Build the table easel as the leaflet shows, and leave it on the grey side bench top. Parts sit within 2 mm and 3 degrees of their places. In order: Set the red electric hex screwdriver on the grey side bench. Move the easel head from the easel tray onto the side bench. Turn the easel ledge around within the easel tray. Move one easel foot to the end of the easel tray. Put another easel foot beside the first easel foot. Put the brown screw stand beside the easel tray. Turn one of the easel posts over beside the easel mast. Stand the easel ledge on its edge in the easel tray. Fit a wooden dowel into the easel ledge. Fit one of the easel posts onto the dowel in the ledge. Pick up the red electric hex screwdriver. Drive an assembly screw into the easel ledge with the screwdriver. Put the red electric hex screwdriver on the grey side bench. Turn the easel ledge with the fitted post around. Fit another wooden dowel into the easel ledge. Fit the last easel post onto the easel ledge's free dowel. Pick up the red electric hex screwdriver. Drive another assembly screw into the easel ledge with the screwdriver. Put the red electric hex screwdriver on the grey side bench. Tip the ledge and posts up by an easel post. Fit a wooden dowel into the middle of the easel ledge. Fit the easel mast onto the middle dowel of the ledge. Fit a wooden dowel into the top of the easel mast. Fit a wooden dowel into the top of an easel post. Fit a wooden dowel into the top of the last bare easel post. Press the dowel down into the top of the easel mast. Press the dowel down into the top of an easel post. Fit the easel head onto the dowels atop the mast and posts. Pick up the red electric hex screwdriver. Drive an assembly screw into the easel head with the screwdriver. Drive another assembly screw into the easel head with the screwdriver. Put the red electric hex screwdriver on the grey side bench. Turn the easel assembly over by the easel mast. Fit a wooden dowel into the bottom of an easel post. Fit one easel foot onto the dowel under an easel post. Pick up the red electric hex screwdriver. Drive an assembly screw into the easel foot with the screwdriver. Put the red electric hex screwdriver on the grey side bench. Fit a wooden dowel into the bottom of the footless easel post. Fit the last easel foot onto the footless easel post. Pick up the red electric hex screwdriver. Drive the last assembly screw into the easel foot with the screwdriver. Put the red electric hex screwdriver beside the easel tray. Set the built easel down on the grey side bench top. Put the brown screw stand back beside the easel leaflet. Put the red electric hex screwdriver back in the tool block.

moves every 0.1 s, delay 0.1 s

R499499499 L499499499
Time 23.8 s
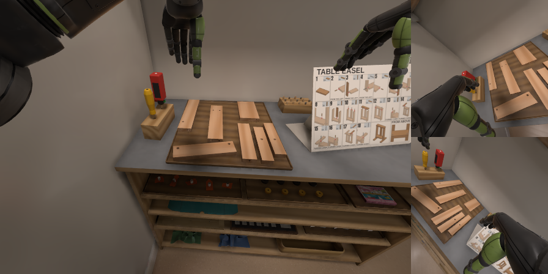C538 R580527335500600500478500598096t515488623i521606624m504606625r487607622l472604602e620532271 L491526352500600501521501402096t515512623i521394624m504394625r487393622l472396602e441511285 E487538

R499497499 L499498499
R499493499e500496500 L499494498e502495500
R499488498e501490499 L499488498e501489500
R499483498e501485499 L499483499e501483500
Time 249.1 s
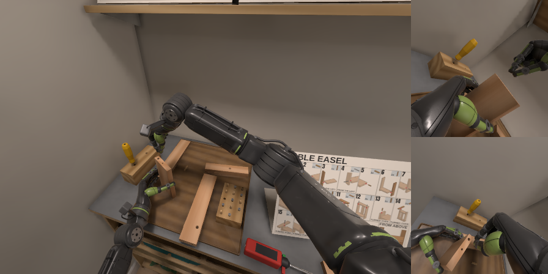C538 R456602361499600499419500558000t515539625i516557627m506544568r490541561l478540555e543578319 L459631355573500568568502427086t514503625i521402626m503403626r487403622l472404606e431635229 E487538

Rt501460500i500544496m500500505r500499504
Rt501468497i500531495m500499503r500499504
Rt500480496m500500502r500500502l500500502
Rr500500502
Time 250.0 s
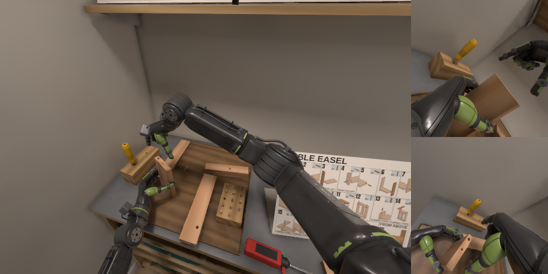C538 R456602361499600499419500558072t515487623i515606623m506544574r490540566l479539559e543578319 L459631355573500568568502427086t514503625i521402626m503403626r487403622l472404606e431635229 E487538

R504504502502499499500t501516501i500481498
R508511506503499498500
R513519511505498497500t500510497i500488491
R516526515506497496500t500508492i501488485
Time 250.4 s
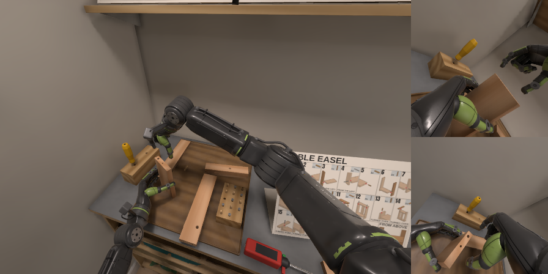C538 R459607364502600503418500557046t516504624i515586620m506544574r490540566l479539559e545580318 L459631355573500568568502427086t514503625i521402626m503403626r487403622l472404606e431634229 E487538

R518532518507496496500t500511484i501489488
R519536519508497496500t500509486i501490493
R518538520508497496500t501511490i501491498
R516539520507497496500t501511496i501488499
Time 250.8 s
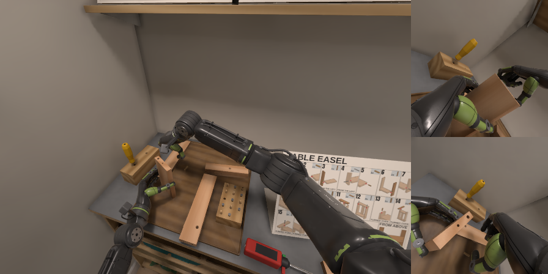C538 R467623373508599514415499552025t516517608i517571608m506544574r490540566l479539559e549586316 L459631355573500568568502427086t514503625i521402626m503403626r487403622l472404606e431634229 E487538

R515539519506497496500t501511499i501495500
R513537518505498497500t501508500i501495500
R510533516504498498500t500506500i500498500
R508528513503499498500t500500499i500498499
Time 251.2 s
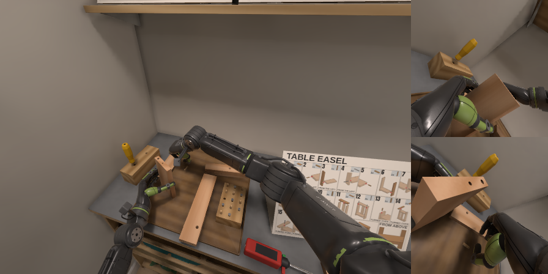C538 R472640382512597521413500549009t517529607i518563608m506544574r490540566l479539559e548591314 L459631355573500568568502427086t514503625i521402626m503403626r487403622l472404606e431634229 E487538

R506521509502499499500t501507496i502488494m500500498r500501498l500500499
R504514506502499499500t500502500i500499500m499500500r500500499l500500501 Lt503467501
R503509503t501510496i502491496m500500499r500500498l500500499
R502505502501500500500t500498502i499506503m500500501r500500501l500500501
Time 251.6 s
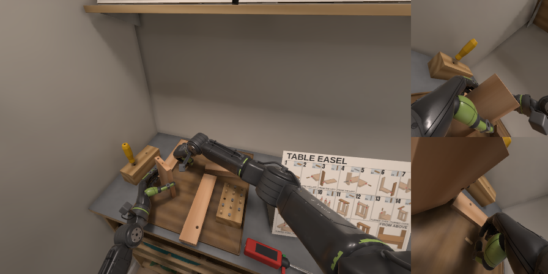C538 R474647386513596524412500548001t518535604i519557605m506544573r490540565l479539559e545593313 L459631355573500568568502427086t515503625i521402626m503403626r487403622l472404606e431634229 E487538

R501502500
hold
hold
hold
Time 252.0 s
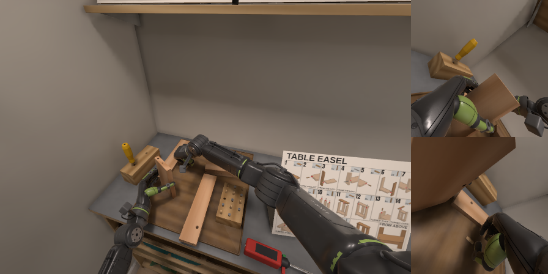C538 R474648386513596524413500549006t518531606i518562608m506544574r490540566l479539560e545593313 L459631355573500568568502427086t516503625i521402626m503403626r487403622l472404606e431635229 E487538

Lt501467501i500517502m500509500r501504500
hold
hold
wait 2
R501498500
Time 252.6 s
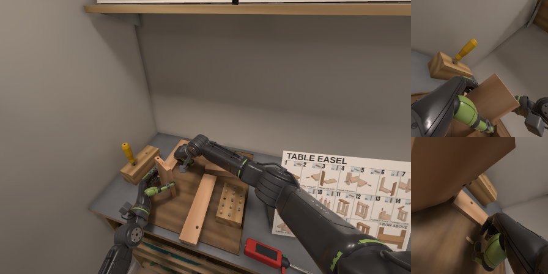C538 R474648386513596524413500549007t518531606i518563608m506544574r490540566l479539560e545593313 L459631355573500568568502427086t515503625i521402626m503403626r488403622l472404606e431634229 E487538

Lt500468501r500505501
hold
hold
R500506498
R500512497501499501500
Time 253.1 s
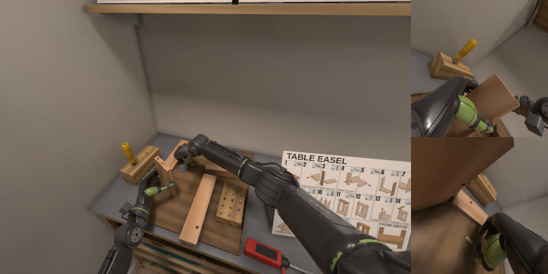C538 R474648387513596524413500549007t518531606i518563608m506544574r490540566l479539560e545593313 L459631355573500568568502427086t515503625i521402626m503403626r487403622l472404606e431634229 E487538

R500514497501498501500
R500511498
R500509498
R500507498
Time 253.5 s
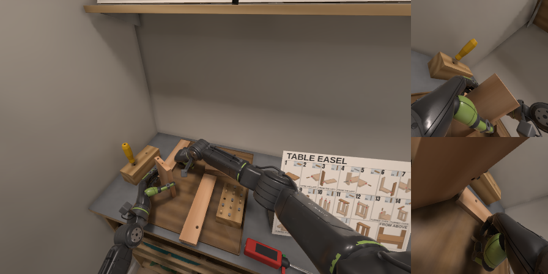C538 R474654386512596525412498547007t518531606i518563608m506544574r490540566l479539560e544596311 L459631355573500568568502427086t515503625i521402626m503403626r487403622l472404606e431634229 E487538

R500504498
R500502499
R501501499
hold
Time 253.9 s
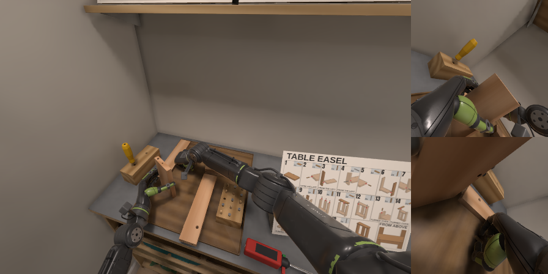C538 R474657386512596525412498547007t518531606i518563608m506544574r490540566l479539560e543596311 L459631355573500568568502427086t515503625i521402626m503403626r487403622l472404606e431635229 E487538

hold
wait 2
R500500499
hold
R500500498
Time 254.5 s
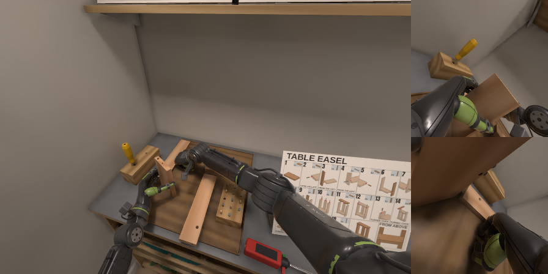C538 R474657386512596525412498547007t518531606i518563608m506544574r490540566l479539560e543596311 L459631355573500568568502427086t515503625i521402626m503403626r487403622l472404606e431635229 E487538

R501500498
R501500499
R501500499
R501501499
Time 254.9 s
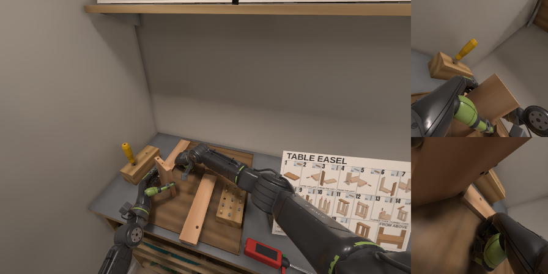C538 R474658386512596525412498547006t518531606i518562607m506544574r490540566l479539560e542596311 L459631355573500568568502427086t515503625i521402626m503403626r487403622l472404606e431634229 E487538

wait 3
Ri499501501
hold
hold
Rt500505500i500496501
hold
Ri501495500
R501500498i501495500
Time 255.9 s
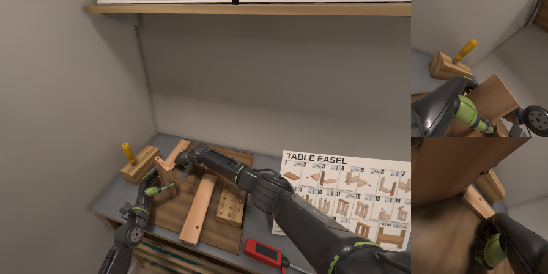C538 R474658386511596525412498547001t518536606i518559608m506543574r490540566l479539560e542596311 L459631355573500568568502427086t515503625i521402626m503403626r487403622l472404606e431634229 E487538

Rt500501500i501495500
Rt500496500i500496500
Rt500498500i499500500
Rt500502498i500499499m500500499r500500498l500500498
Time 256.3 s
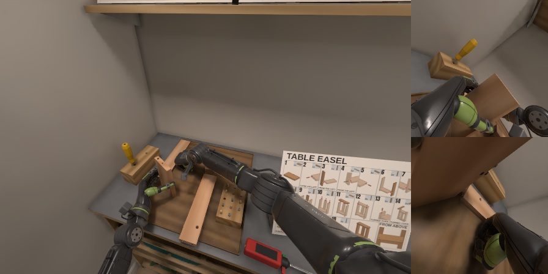C538 R474657386511596525412498547000t518534606i519555607m506543574r490540566l479539560e542596311 L459631355573500568568502427086t515503625i521402626m503403626r487403622l472404606e431634229 E487538

Rt501505498i501497498m500500497r500500497l501500497
R501500499
Rt500504499m500500497r500500497l501501497
Ri500496499m500500497r500500497
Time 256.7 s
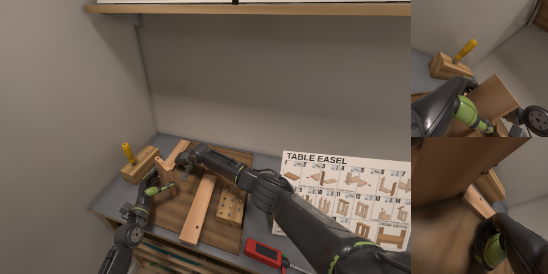C538 R474658386512596525412498547000t518536606i519555607m506544571r490540563l479539557e542596311 L459631355573500568568502427086t515503625i521402626m503403626r487403622l472404606e431634229 E487538

Rm500500497r500500497l500500498
Rm500500497r500500497l500500498
Rm500500497l500500498
Rm500500497r500501497l500501498
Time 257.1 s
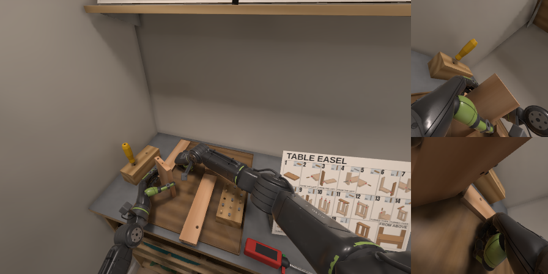C538 R474658386512596525412498547000t517536606i519555607m506544567r491540560l479540554e542596311 L459631355573500568568502427086t515503625i521402626m503403626r487403622l472404606e431634229 E487538

hold
Rm500501497l500501498
Rr499501499
hold
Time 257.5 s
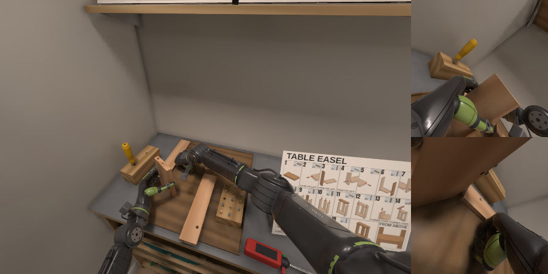C538 R474658386512596525412498547000t517536606i519555607m506544564r491541557l479541552e542596311 L459631355573500568568502427086t515503625i521402626m503403626r487403622l472404606e431634229 E487538

hold
Rr500501499l500501500
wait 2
R501496499
R501493499
R501491499
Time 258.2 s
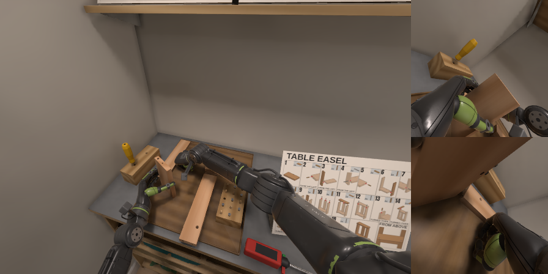C538 R474657386512596525412499547000t517536606i519554608m506545563r490543556l478542551e543596311 L459631355573500568568502427086t515503625i521402626m503403626r487403622l472404606e431634229 E487538

R500490499t500502499i500497499m500500501r500500501l501499501
R500490499i500498499m500500503r500500502l501499502
R500490499m500499504r500499503l501499503
R500491499l500499502
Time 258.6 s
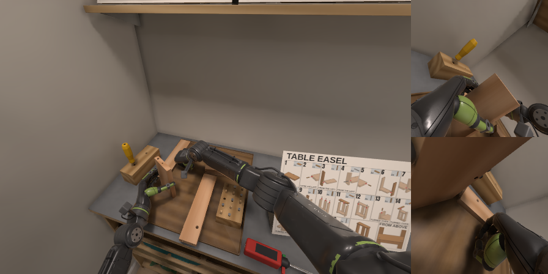C538 R474654386512596525412498547000t517536606i519554608m506544565r490542558l479541552e544595312 L459631355573500568568502427086t515503625i521402626m503403626r487403622l472404606e431635229 E487538

R500491499
R500492499 Lt500468501
R501494499
hold
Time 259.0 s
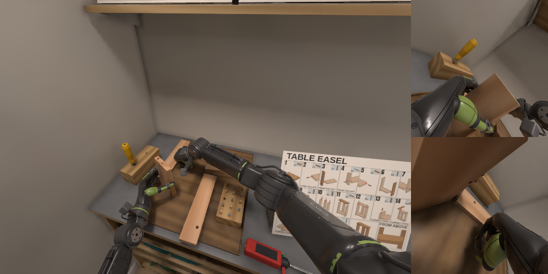C538 R474651386512596525412498547000t517536606i519554608m507544567r490541559l478540554e545594312 L459631355573500568568502427086t514503625i521402626m503403626r487402622l472404606e431635229 E487538

hold
hold
hold
hold
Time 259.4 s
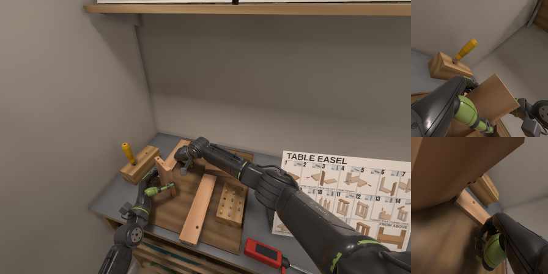C538 R474650386512596525412498547000t517536606i519554608m507544567r490541559l478540554e545594312 L459631355573500568568502427086t514503625i521402626m503403626r487402622l472404606e431634229 E487538

hold
hold
hold
hold
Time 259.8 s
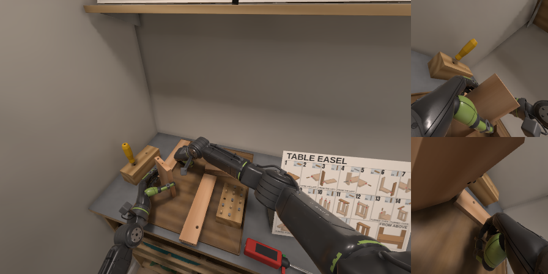C538 R474650386512596525412498547000t517536606i519554608m507544567r490541559l478540554e545594312 L459631355573500568568502427086t514503625i521402626m503403626r487402622l472404606e431634229 E487538

hold
hold
hold
hold
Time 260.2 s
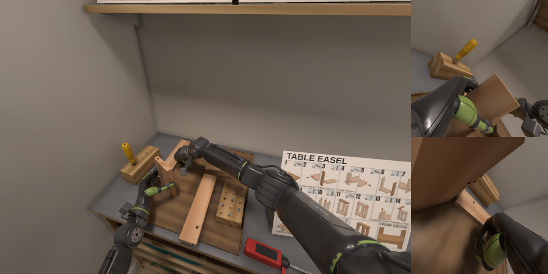C538 R474650386512596525412498547000t517536606i519554608m507544567r490541559l478540554e545594312 L459631355573500568568502427086t514503625i521402626m503403626r487402622l472404606e431634229 E487538

hold
hold
hold
Lt502468501r500504500
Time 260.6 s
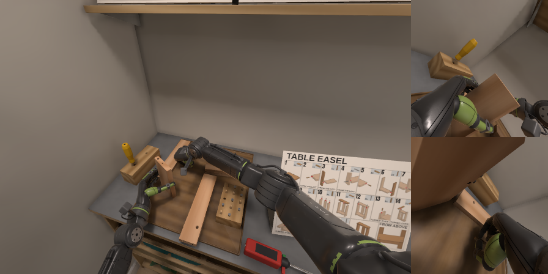C538 R474650386512596525412498547000t517536606i519554608m507544567r490541559l478540554e545594312 L459631355573500568568502427086t514503625i521402626m503403626r487402622l472404606e431635229 E487538

hold
hold
Lr500506501
R500497499
R500489499
